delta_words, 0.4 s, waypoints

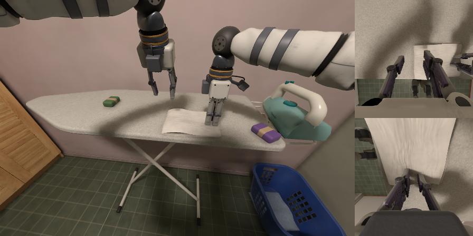R 122 247 348, 0 100 0, 12 0 99, 18. L -45 152 377, 4 94 34, 99 0 -11, 46. Camera 1151, 0 57 82, 100 0 0

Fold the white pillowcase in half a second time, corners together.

R right 1 up 7 away 7 tipaway 0 open 1 L right 0
